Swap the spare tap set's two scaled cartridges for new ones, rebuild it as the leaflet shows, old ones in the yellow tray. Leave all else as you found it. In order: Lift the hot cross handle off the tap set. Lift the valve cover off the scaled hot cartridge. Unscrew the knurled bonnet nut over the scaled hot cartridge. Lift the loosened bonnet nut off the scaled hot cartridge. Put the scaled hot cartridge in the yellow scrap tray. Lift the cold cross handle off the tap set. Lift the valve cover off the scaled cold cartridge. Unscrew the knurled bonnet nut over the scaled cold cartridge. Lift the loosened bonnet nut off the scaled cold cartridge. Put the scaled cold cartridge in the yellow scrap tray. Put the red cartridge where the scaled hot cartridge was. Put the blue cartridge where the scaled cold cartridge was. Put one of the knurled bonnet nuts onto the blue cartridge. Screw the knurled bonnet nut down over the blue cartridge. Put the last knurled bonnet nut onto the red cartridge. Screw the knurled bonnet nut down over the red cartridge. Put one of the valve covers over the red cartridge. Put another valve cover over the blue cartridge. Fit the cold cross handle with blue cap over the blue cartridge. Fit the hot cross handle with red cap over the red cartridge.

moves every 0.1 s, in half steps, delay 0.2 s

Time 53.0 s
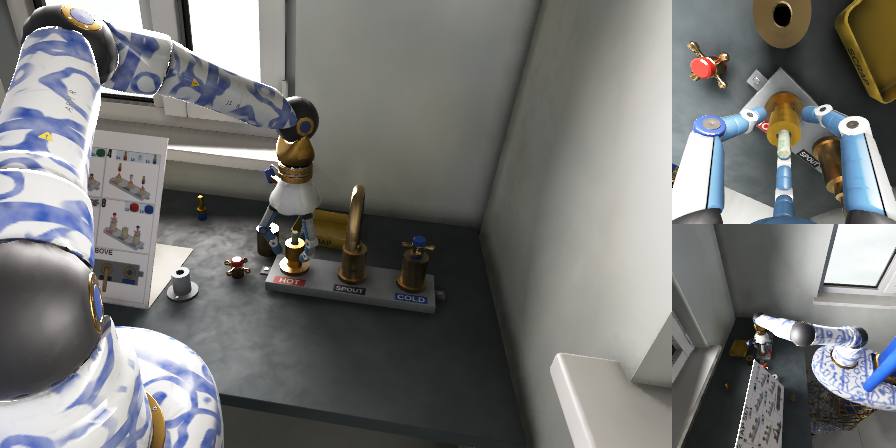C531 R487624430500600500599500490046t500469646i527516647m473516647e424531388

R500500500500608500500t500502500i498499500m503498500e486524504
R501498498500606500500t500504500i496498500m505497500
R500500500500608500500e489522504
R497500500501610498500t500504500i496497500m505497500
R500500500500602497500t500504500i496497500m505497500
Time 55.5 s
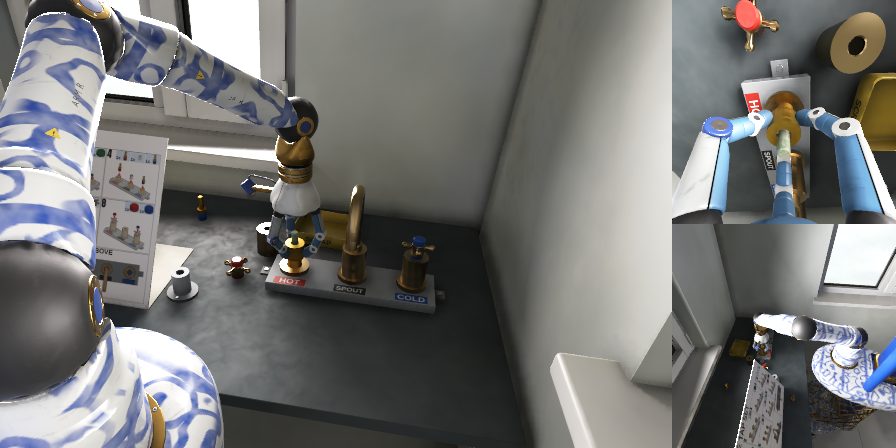C531 R487624430500600500545500589030t500477646i520511646m480511647e429524386

R500496500500392500500e522478493
R500496500499392502500
R500496500499392502500
R500496500500390500500t500520490i477485486m528486483e526478488
R500496500500392500500
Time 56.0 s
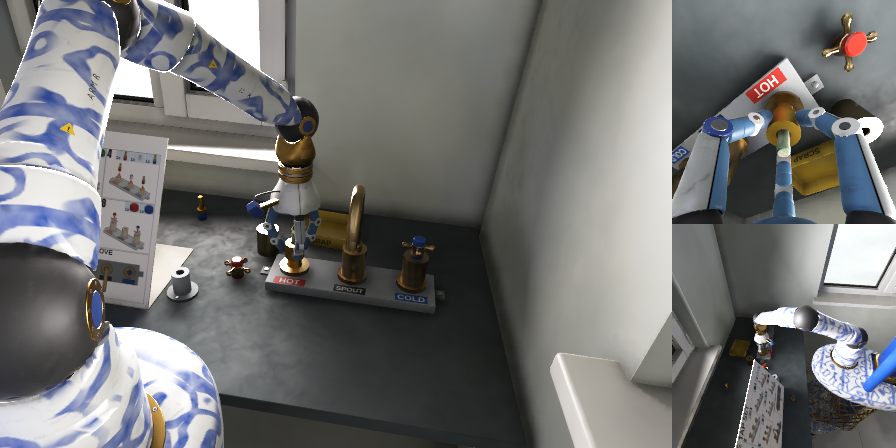C531 R487623430500600500446500584030t500477646i520511646m481511646e436518384

R500496500499394502500e528480490
R500496500499392502500t500515493i482489490m521489488
R498496499500390500500t500505498i493496497m507496497e528482490
R500496500500398500500t500499500i500501500m499500500
R500496500500438500500t500499500i501500500m499500500
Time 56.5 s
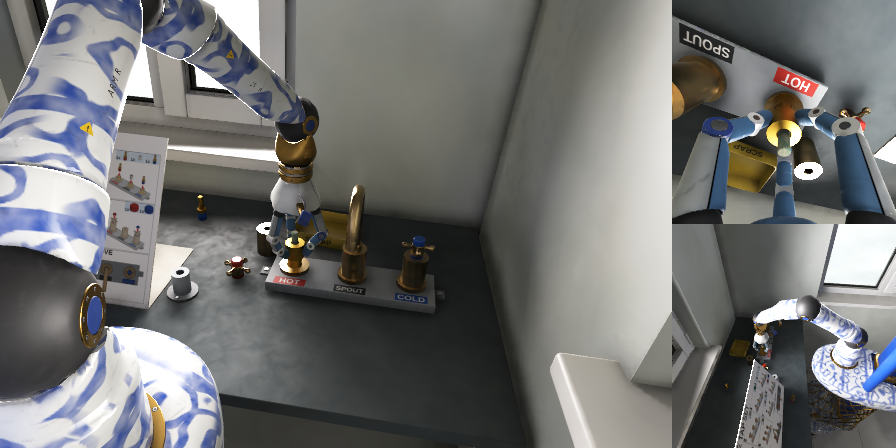C531 R487623430500600500400500507031t500476646i521511646m481511647e444513381

R500498500500488500500t500498500i501500500m499501500
R498500499500544500500t500498500i501500500m499501500
R498500499500588500500t500495500i504502500m495503500e472514510
R501500498500604500500t500495500i505503499m494503499
R500500500500606500500i503503500e468520512
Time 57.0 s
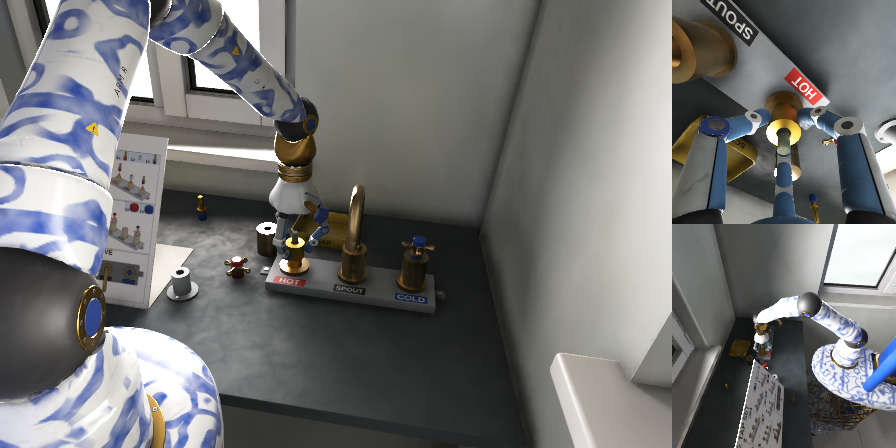C531 R487623430500600500401500514038t500473646i524513646m477513647e443513381

R500500500500610500500m498501500
R500500500500610500500e470522511
R501500498500608500500
R500500500500606500500
R500500500500606500500e472526510
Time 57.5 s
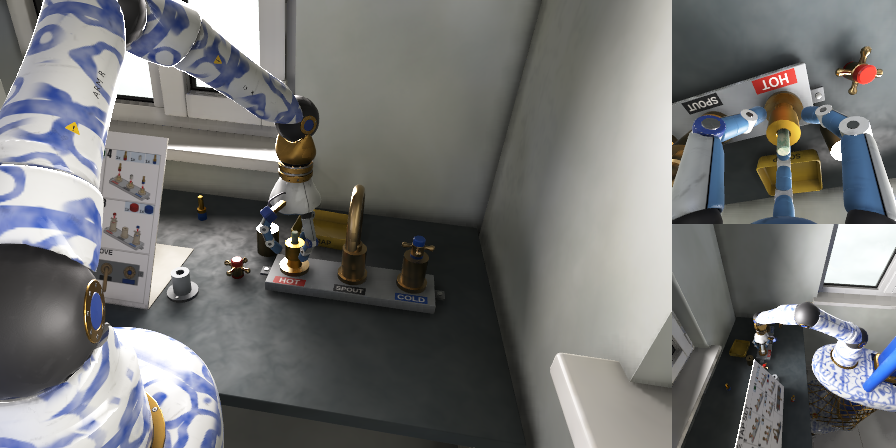C531 R487623430500600500461500592046t500469646i527516646m473515647e435518384

R500500500500608500500
R500500500498608499500
R501500498498608499500e476526509
R500500500501608498500
R500500500501608498500e478524507
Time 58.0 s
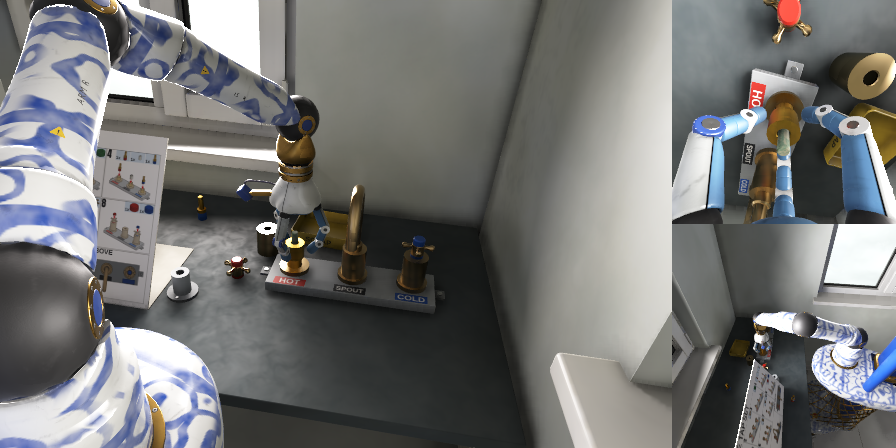C531 R487623430500600500567500574046t500469646i527516646m473515647e428525386

R501500498500610500500
R500500500500610500500e483526507
R500500500501608498500
R500500500501606498500e485524505
R500500500500606500500
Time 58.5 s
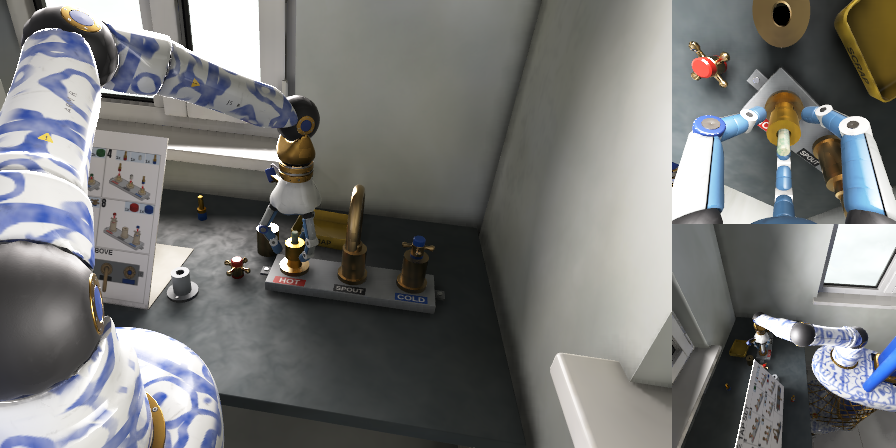C531 R487623430500600500599500490046t500469646i527516646m473515647e423531388

R500500500500608500500t500502500i498499500m503499500e488524505
R500500500500610500500t500504500i496497500m505498500
R500500500500608500500m505498500
R500500500501608498500t500504500i496497500m505497500e489522504
R500500497500602497500t500504500i496498500m504497500
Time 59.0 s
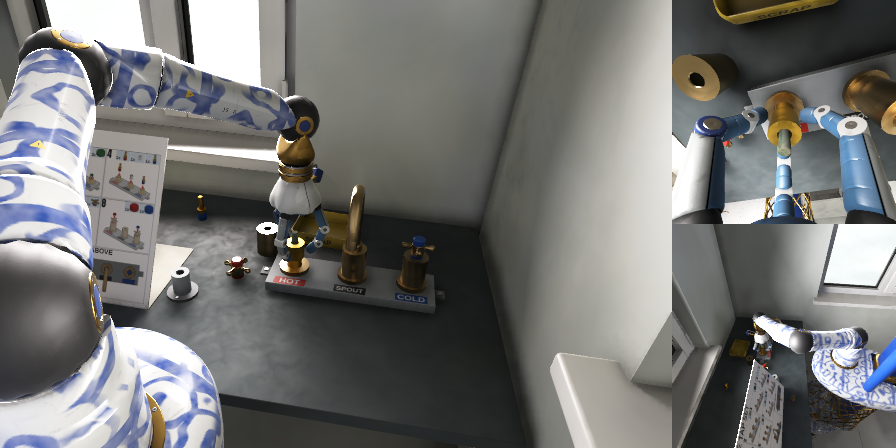C531 R487623430499600500543500410039t500472646i524514646m477514647e421537389

R500500500500564500500i496498501m505497500
R500500500500514500500t500501501i500501500m500499500
R500500500500456500500t500506498i490494496m511493495e503496500
R500500500500412500500t500515493i480489489m521487488
R502500501500394500500t500520490i473484483m528485483e510482498
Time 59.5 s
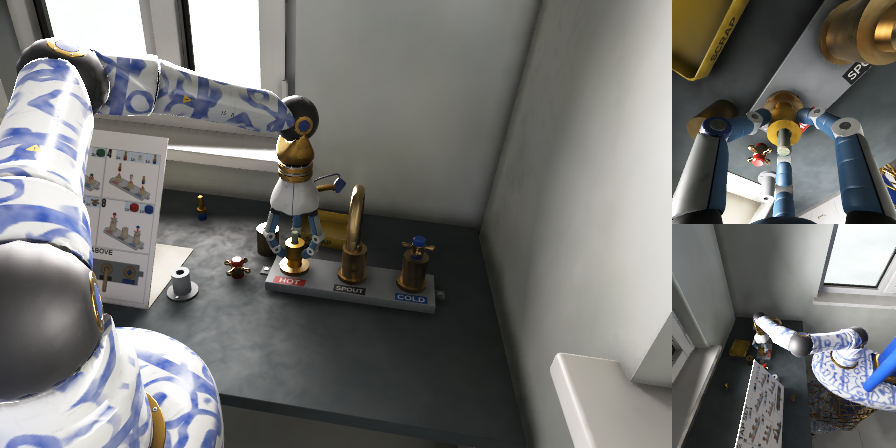C531 R487623430500600500510500400033t500475647i522513647m479511647e419539390

R502498501499392502500i475484484
R500498500500392500500i476483485m528487484e511480496
R500498500502392501500i477483485
R500498500500390500500e512476495
R500498500500390500500m527488484
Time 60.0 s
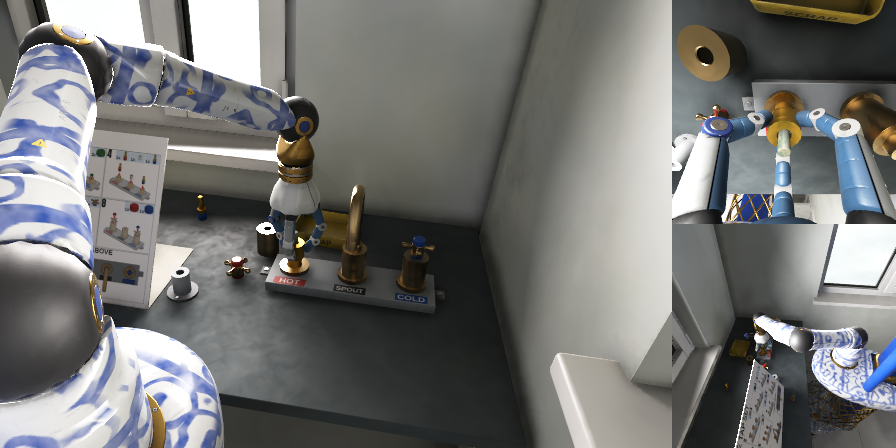C531 R487623430500600500590500456030t500477645i520513646m480510646e422534389

R499496502500392500500e514480496
R499496502499392502500
R499498502499392502500e518478495
R500498500502390501500i477483485m528488484
R500496500502392501500e519474493
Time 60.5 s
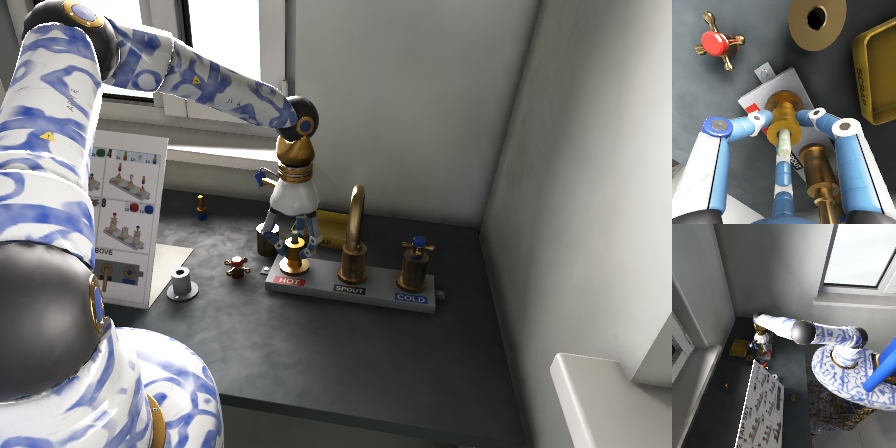C531 R487623430500600500583500555030t500477645i520512646m480510646e426527387

R499496502499392502500
R499496502499392502500
R498496499500392500500e522476490
R498496499500392500500i477483485m528489484
R498496499499392502500e524478491
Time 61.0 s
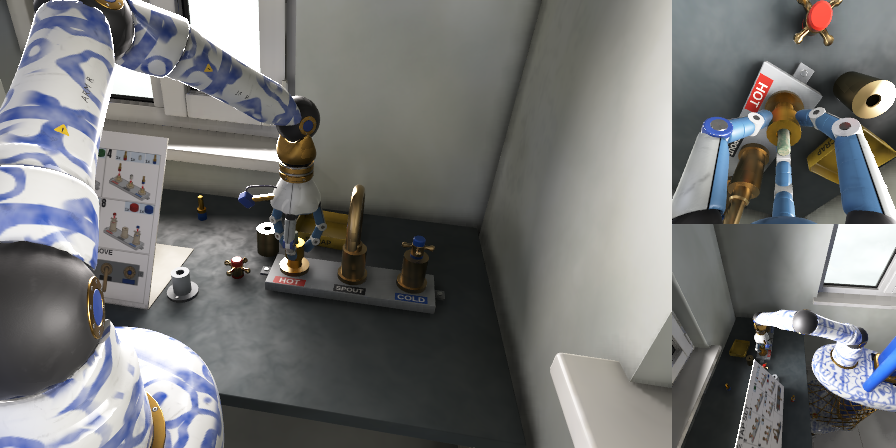C531 R487623430500600500495500600030t500477645i520512646m481510646e432521385

R498496499499392502500
R498498499500392500500
R498498499500392500500e526480488
R498496499499392502500
R498496499499390502500e529484488
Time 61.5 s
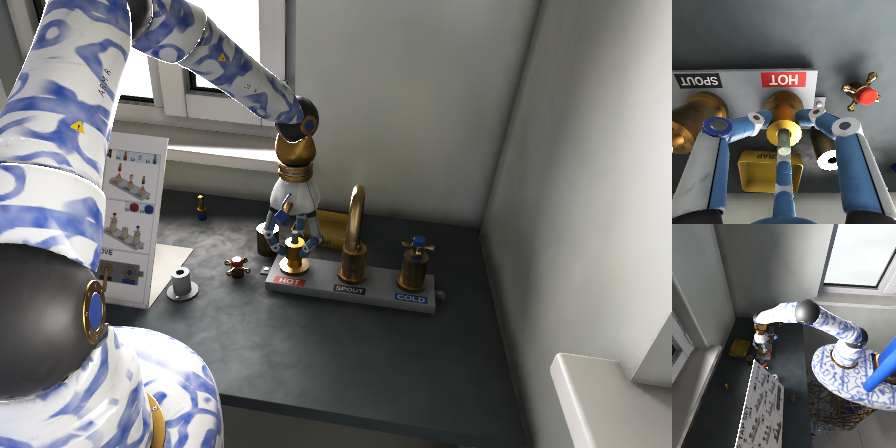C531 R487623430500600501412500547030t500477646i520511646m481511646e440515382

R501496498500400500500
R500492497500438500500
R500488497
R501490498500498500500i474485485m525488485
hold
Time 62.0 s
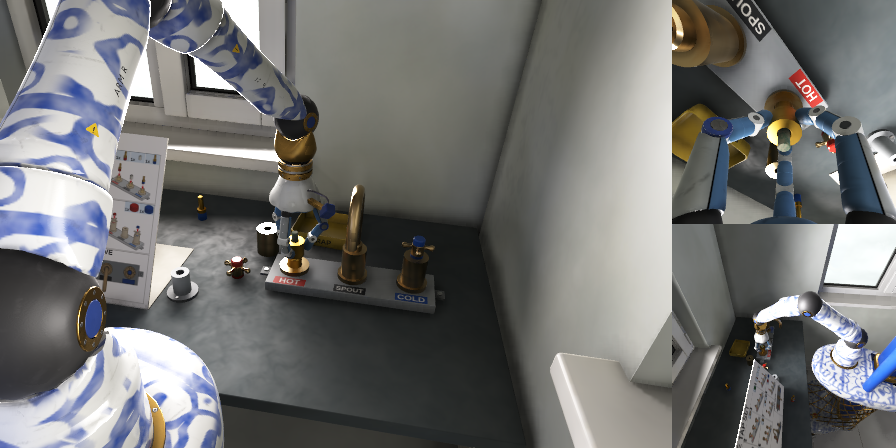C531 R487621430500600500402500479030t500477645i522510646m483512646e445511379

hold
R500500500
R500496500i473486484m524487485
R500482500
R500464500
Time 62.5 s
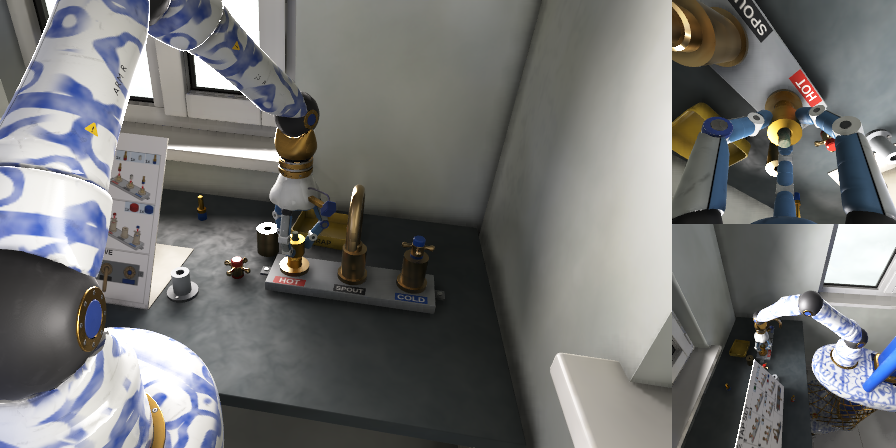C531 R487621430500600500402500479030t500477645i522510646m483512646e445510379

R500448500
R497442500500502500500e487476481
R485450502500516500500e476482485
R465464507500528500500
R442484518500534500500i472487484m524487485
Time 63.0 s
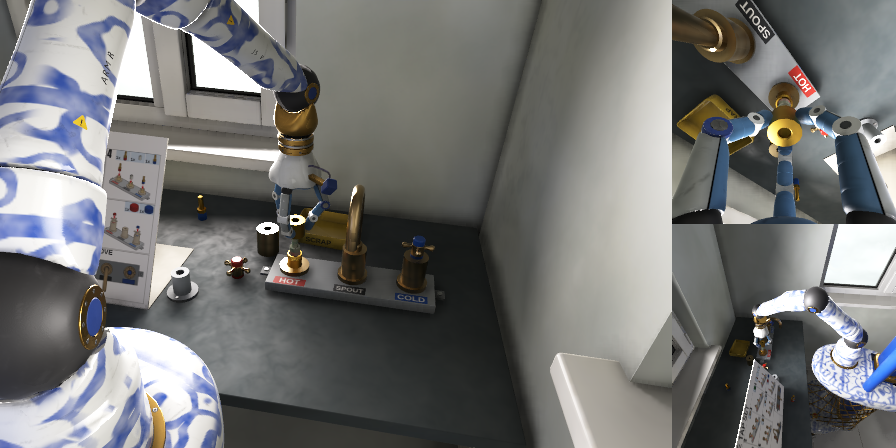C531 R486608430500600501401500484030t500477645i522511646m483512646e442505375

R424506529500536500500
R416526541499536502500
R418538551499536502500e451544529
R426548554500536500500e453556536
R436558555500534500500e464562535
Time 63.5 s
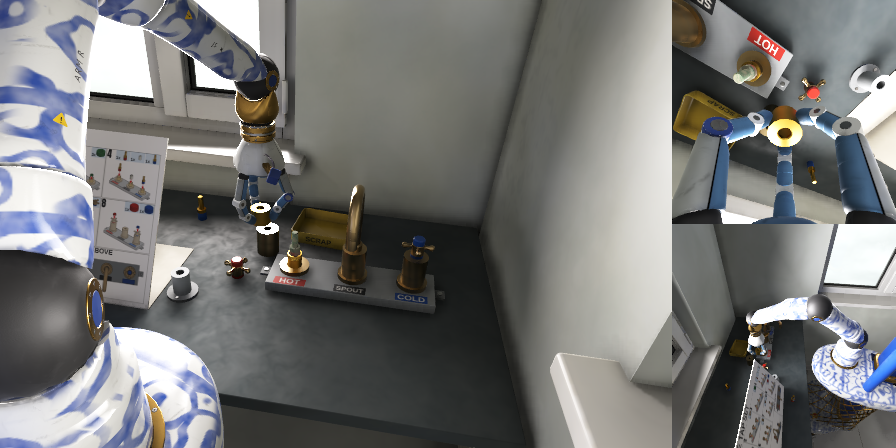C531 R466611439500600500402500518030t500477645i522511646m482511646e430510377

R448566553502534501500e476570537
R458570551502536501500e484574536
R471566539503536500500
R485560527503536500500t500514494i478489489m518490490
R497544513503536500500t500505498i492496497m507496497
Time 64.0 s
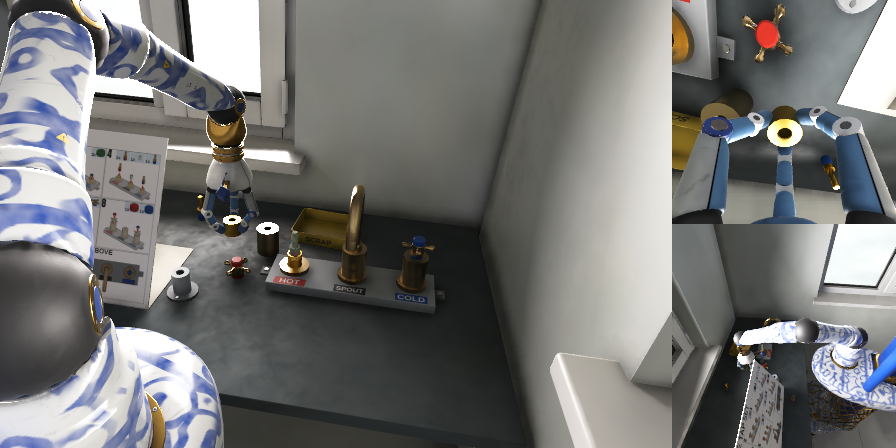C531 R451630454500600500415500553030t500477645i522511646m482511646e423529387

R502530504502532501500t500499500i501500500m500501500
R501514498500520500500t500499500i501500500m500501500
R500504500t500498500i501501500m499501500
Rt500498500i501501500m498501500
Rt500495500i504503500m494503500
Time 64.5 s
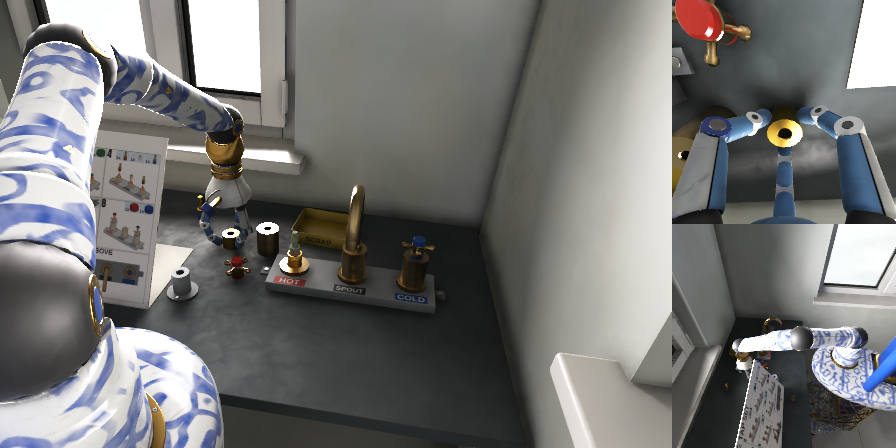C531 R451636455500600500427500568035t500474646i524513647m480513647e423535389

Rt500495500m493503500
hold
R500496500t500498501i501501500
R500484500
R501468498
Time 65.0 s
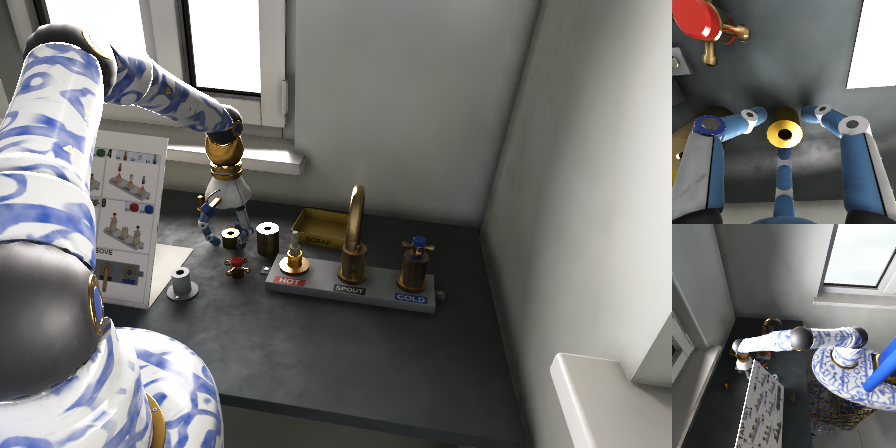C531 R451636455500600500427500568046t500469646i527515647m474516647e423535389

R502450494502504501500
R506436487500508500500t500503500i497499500m502498500e493460481
R521430470500510500500t500505500i496498500m504497500e493450475
R534432455500512500500t500505500i496498500
R547440446498512499500t500504500i496498500m504498500
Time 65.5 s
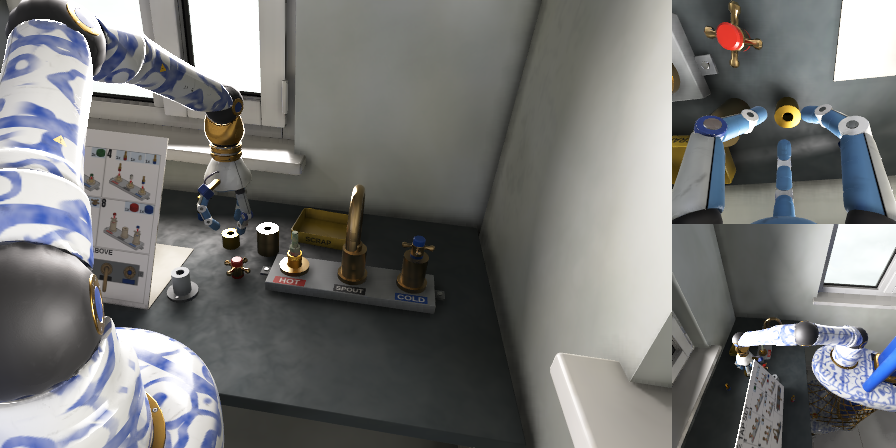C531 R453622451500600501430499572042t500471647i525514647m475515647e422525385

R559450442497510500500t500504499i495497499m505497499
R569462443497510500500t500502500i498499500m502499500
R579472447498512499500t500504499i496498499m504497499e526470486
R583486453500512500500t500499500i500500501m499500500e530484497
R582502461500510500500t500499500
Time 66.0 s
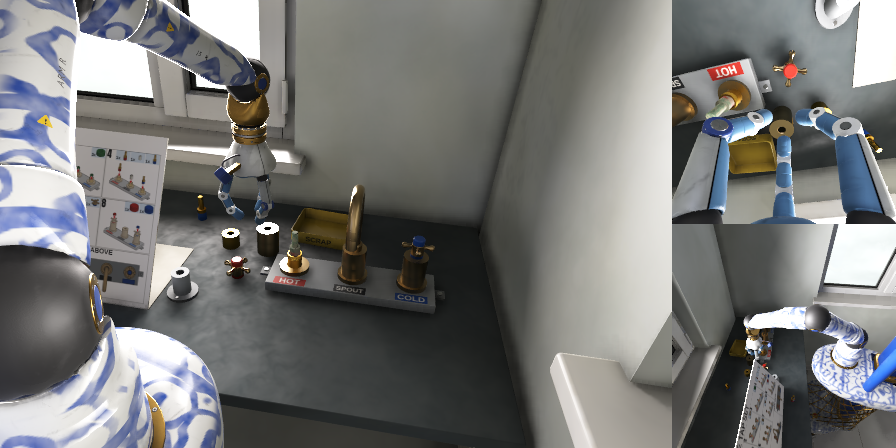C531 R470609436500600501439499579031t500477646i521512646m480512646e427511377

R571520474498510499500
R553536485498512499500
R529546494498512499500
R513548498500510500500t500502500i497498499m502499500
R503542500500506500500t500504500i495497499m504498500
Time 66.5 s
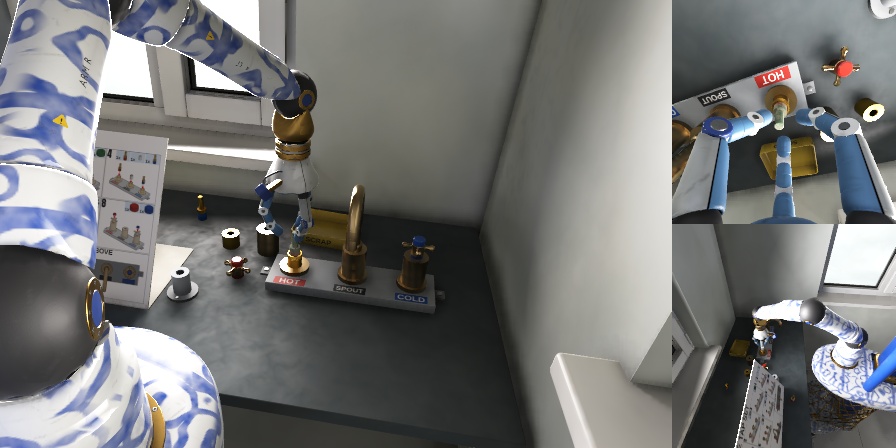C531 R487616430500600500447500585033t500476646i521512647m479512646e436513381

R500530500t500504500e498520511
R498516499t500504500i496498500m504498500
R497504500t500504500i496498500m504498500
Rt500504500i496498500m504498500
Rt500504500i496498500m504498500
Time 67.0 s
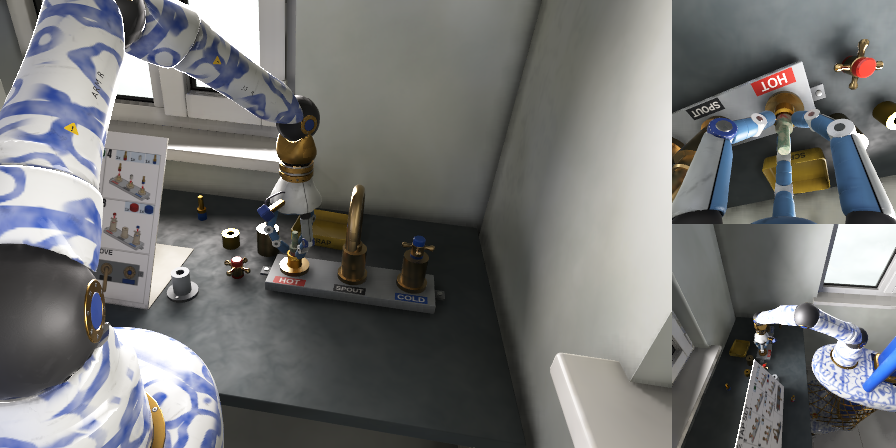C531 R487623430500600500450500586021t500481646i515509646m483509646e436517384

Rt500500501i500500501m504498500
Rt500503499i496498498m504498498
Rt500508496i489494494m510495495
Rt500509495i488493493m511494494
Rm510494494
R500498500
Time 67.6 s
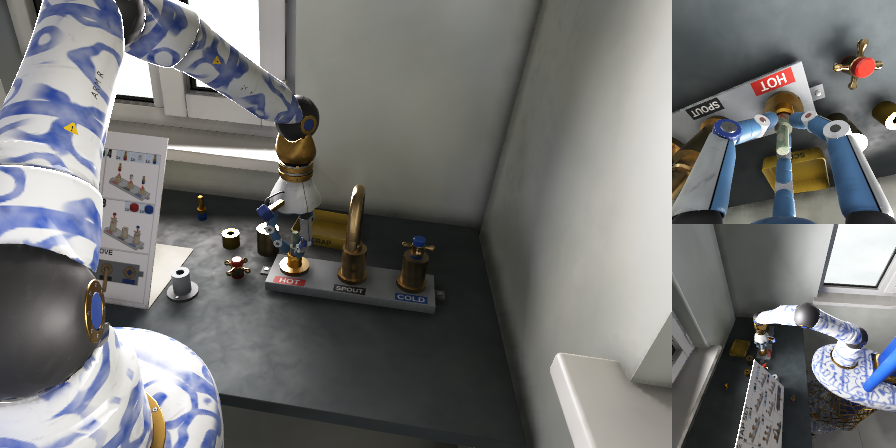C531 R487623430500600500450500586015t500484646i513508646m486508646e436517384

R500486500
R502472501
R503464505504500498500
R508462515505502497500
R519468536505502497500t500509496i489493494m511494494
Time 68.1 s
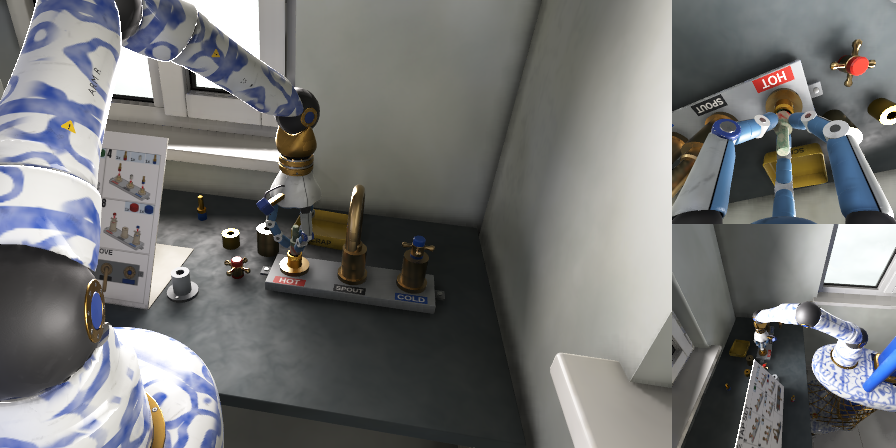C531 R487618431500600501450499586015t500484646i513507646m486508646e436515382

R531478556505502497500t500510495i487492492m512493493
R540486572505502497500t500511495i486491492m514492492e529540528
R544490581505500497500i485491491m514491492e538554533
R542496582507500495500t500512494e545556531
R542500582508502497500e551560526
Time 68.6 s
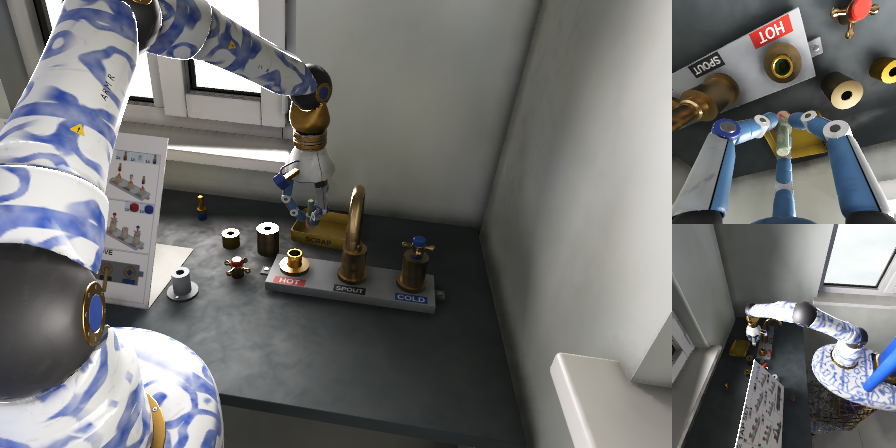C531 R496612447504600506451497587015t500484646i512507646m486508646e442522387

R539506574508502497500
R534512562508502497500
R521516543508502497500
R513520525508500497500
R505514512
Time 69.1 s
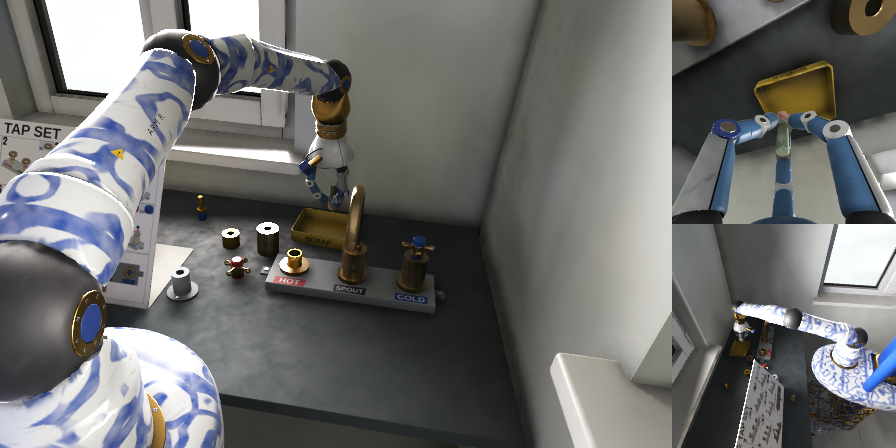C531 R505614465507599511452494588015t500484646i512507646m486508646e455537392

hold
hold
hold
R500512497
R500528494
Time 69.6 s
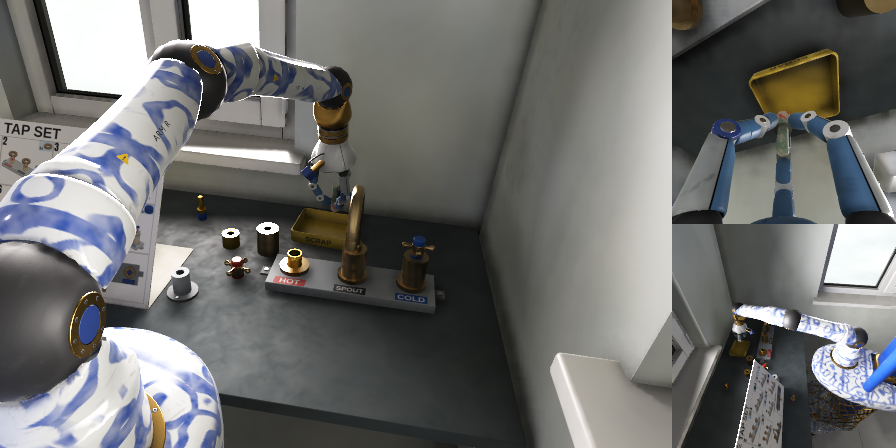C531 R506616466508599513452492587015t500484646i512507646m486508646e455538393

R498542493
R495552493
R497552495499500502500
R498546496t500509496i489493494m511493494
R500534497t500503499i496498498m504498498
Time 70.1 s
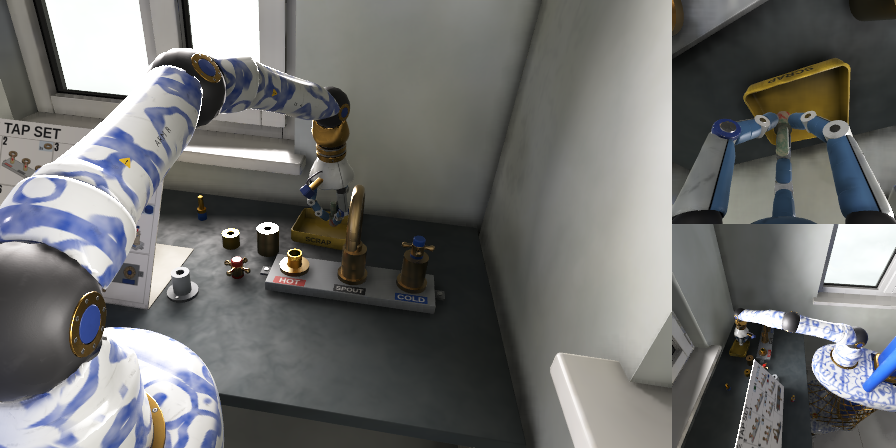C531 R505627465507599513452492587015t500484646i512507646m486508646e455543394

R500522497t500499500i501500500m499500500
R500510500t500499500i501501500m499501500
Rt500498500i502501500m499501500
Rt500498500i502501500m499501500
Rt500494500i506503500m495503500
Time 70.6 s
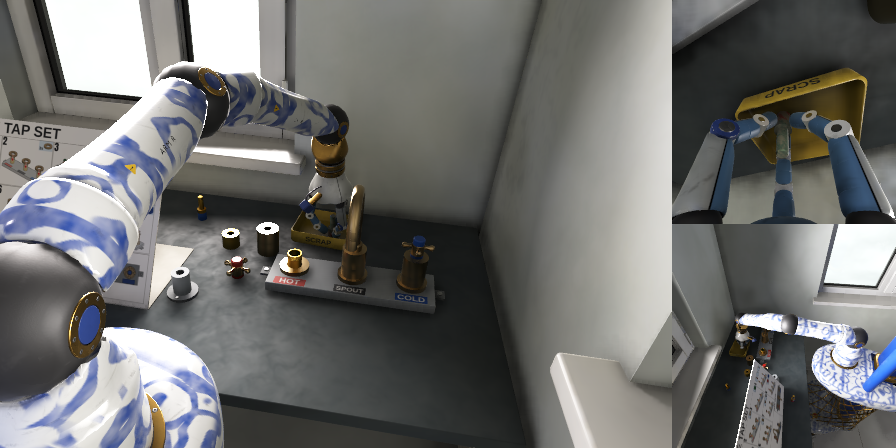C531 R505633465507599513452492587019t500482646i514508646m484509646e456545394

Rt500493500i508504500m493504500
Ri507504500
hold
R500496500
R500482500t500499500
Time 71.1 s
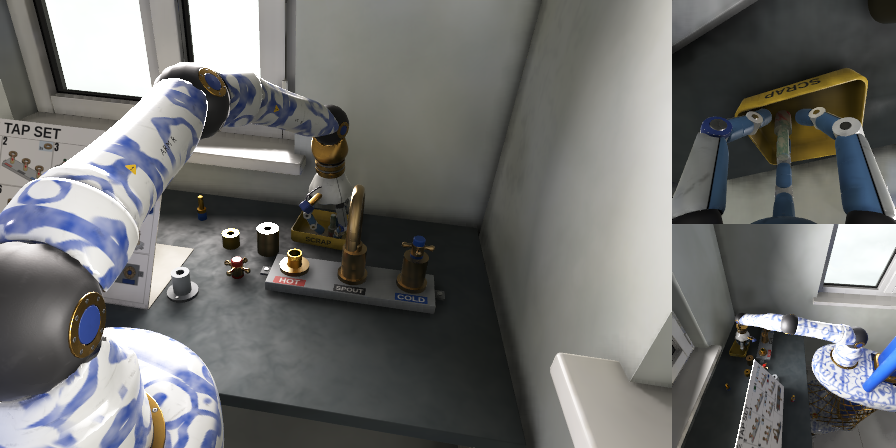C531 R505633465507599513452492587036t500474646i522513646m477513646e456545394

R500466500t500496500i503502500m497502500e493490502
R501452498t500491500i508505500m493504500e493482499
R501444498498502499500t500488500i511506500m490506500
R510446498497506500500
R523452499496510502500
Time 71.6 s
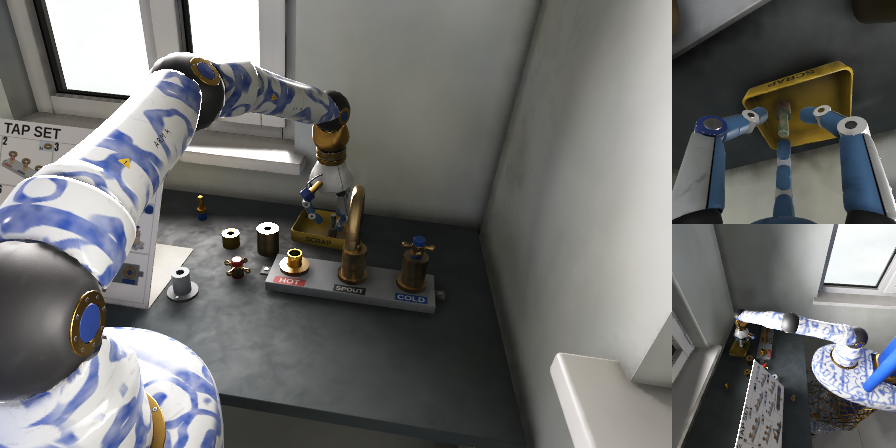C531 R506623465508599513453493588051t500466646i529517646m471516646e454541393

R545456491496512505500
R567456479496512505500
R577456464497512503500
R576460452496512502500
R574464443495512503500
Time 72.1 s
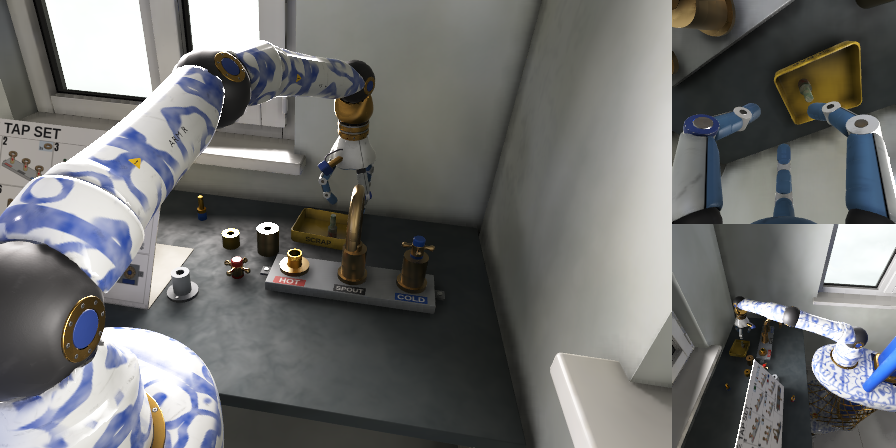C531 R519610460506599509462494592061t500461646i534519646m467519646e466539391

R571468434496514505500
R560474425497514503500e513468485
R550476419496512502500
R542480412496512502500
R534488413497512503500
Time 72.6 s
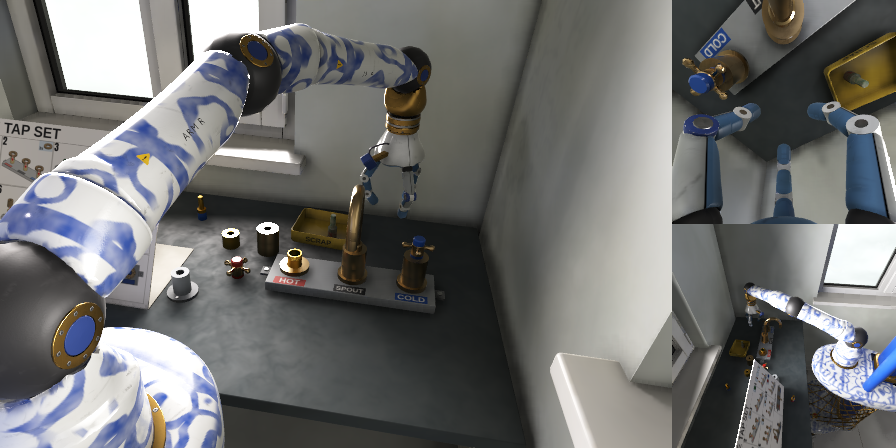C531 R537602441504600505474497597061t500461646i534519646m467519646e473532386

R519494421495512503500
R508502433495512503500
R501510456496512505500
R498512475496512505500
R499510489496508502500
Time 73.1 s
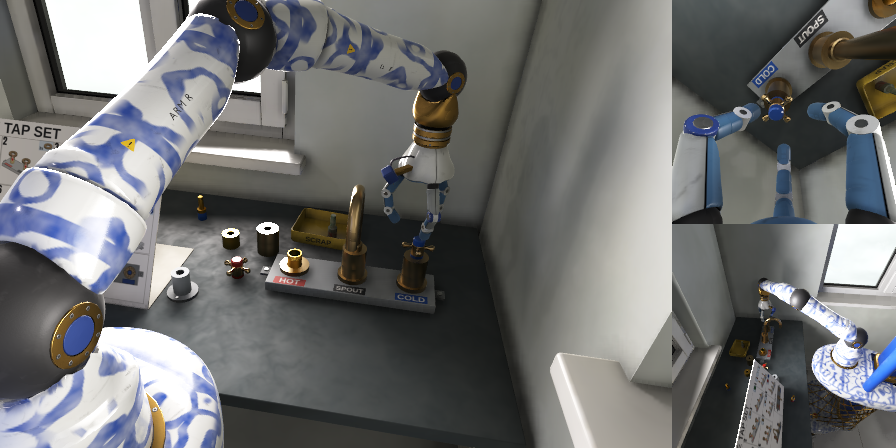C531 R542602421501600502486498599062t500461646i534519646m467519646e472522382

hold
hold
hold
R500510500e496510507
R500524500
R500532500
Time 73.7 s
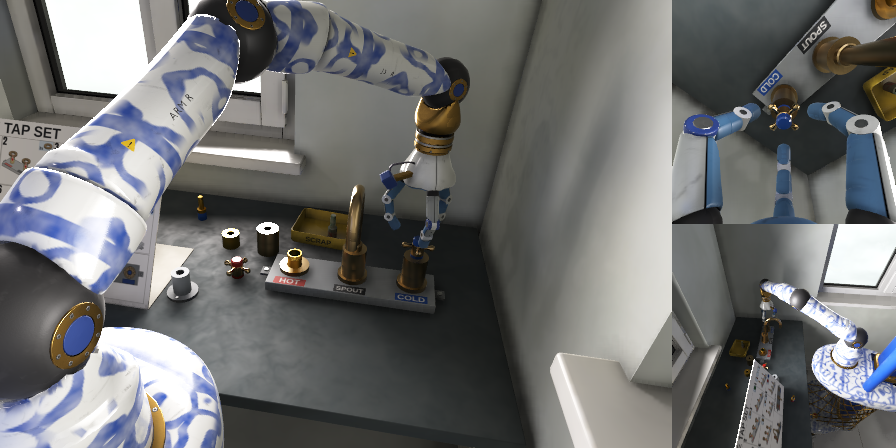C531 R542603420500600500489500599062t500461646i534519646m467519646e472524383

R500534500
R500528500
R500520500
R500512500
hold
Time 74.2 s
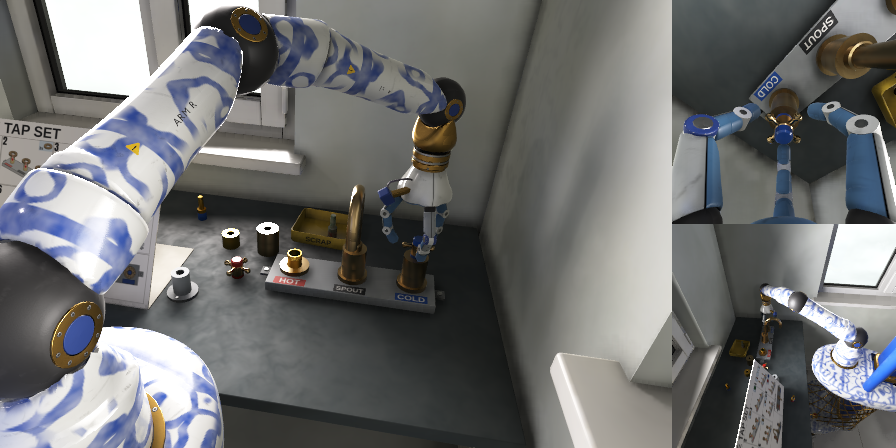C531 R542611420500600500489500599062t500461646i534519646m467519646e472527384

hold
Rt500502500i498499500m502499500
Rt500508500i493496500m507496500
Rt500511500i490495500m510494500
Rt500511500i490495500m510494500
Rt500502500i497499500m503498500
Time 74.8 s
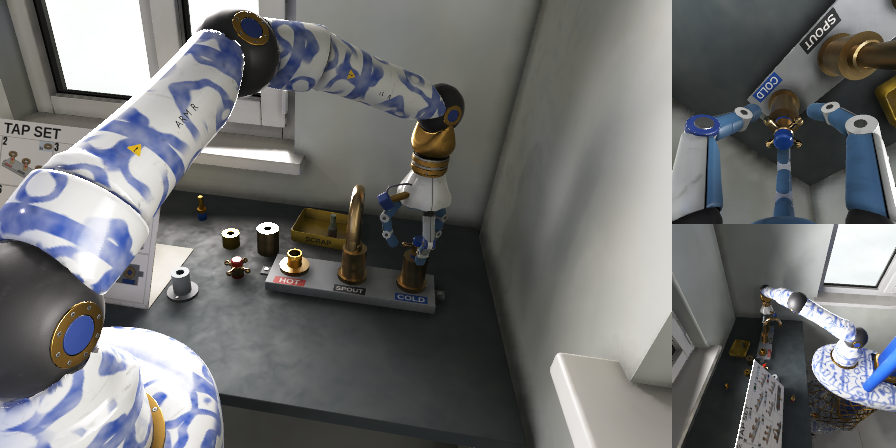C531 R542612420500600500489500599053t500466646i530517646m470517646e472527384

Rt500507497i491494496m509495496
R500500500t500515493i481489490m519489490
Rt500521491i475486487m525486486
Rm524486487
R500494500t500519492i477487488
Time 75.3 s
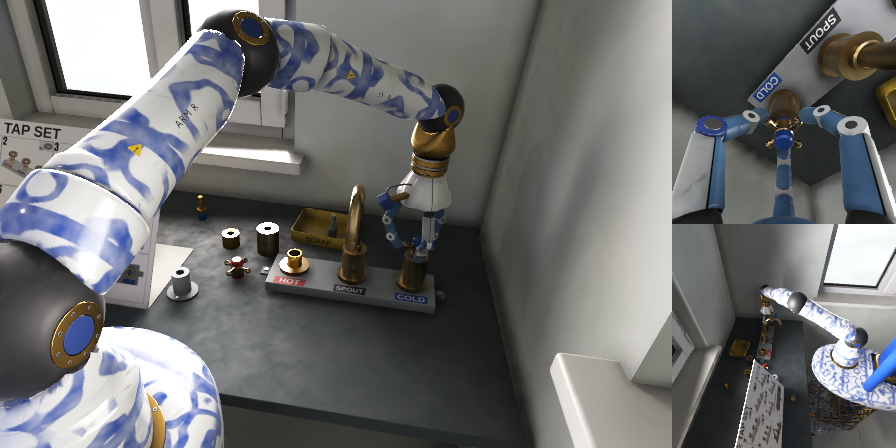C531 R542613420500600500489500599040t500472646i524513645m476514646e472528384

R500490500
R500486500
R500484500
hold
R500498500
hold
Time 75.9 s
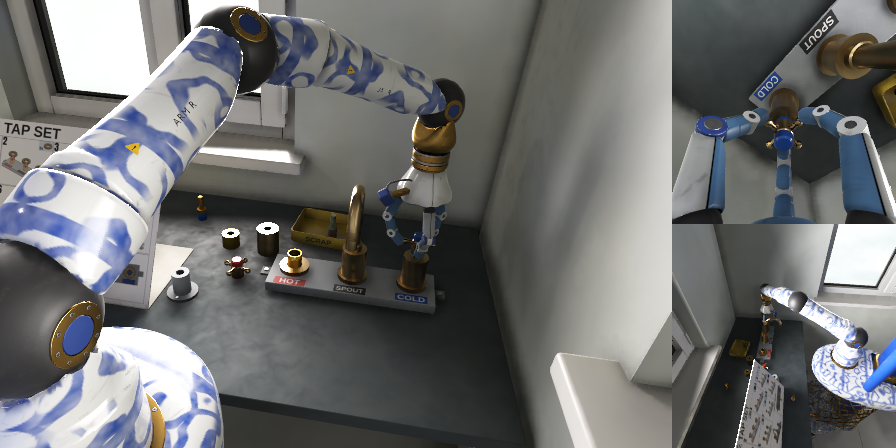C531 R542610420500600500489500599039t500472646i524513645m476514646e472527384

hold
R500486500
R501472498
R501462496500504500500
R502464489500510500500
R504482471500512500500
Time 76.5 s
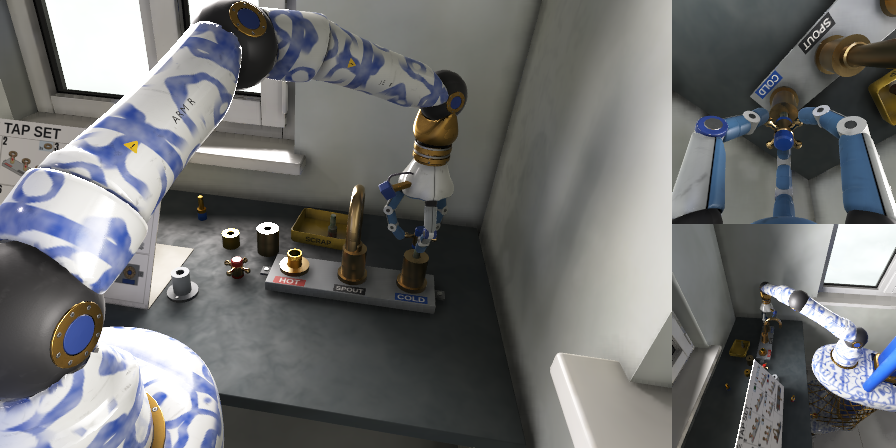C531 R542605420500600500490500600039t500472646i524513645m476514646e472524383

R501504453500512500500e488484495
R492526440500512500500i477489488m523485487e480484498
R480544435500510500500
R470560437500510500500
R465568446498512499500
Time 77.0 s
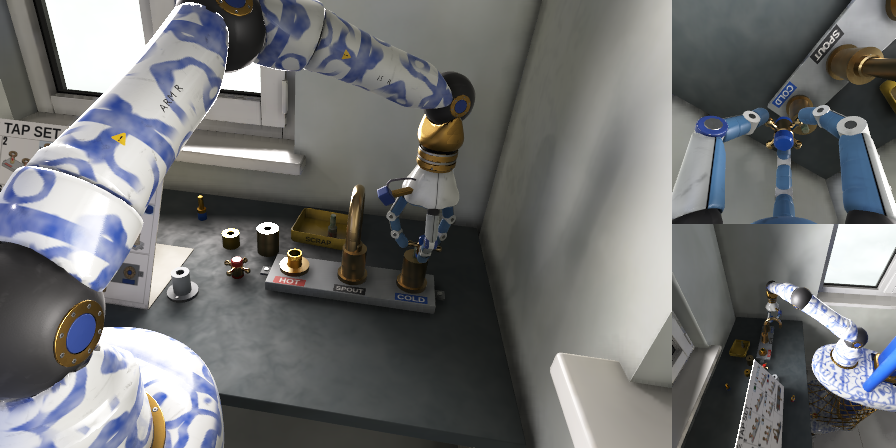C531 R540609406500600501501499600039t500472646i524514645m476513646e468519381

R465570458498512499500
R464570468499510502500e488516514
R473562479499512502500
R482554490498512499500t500514494i483491492m518489491
R491540495500512500500t500505498i494497498m507496498
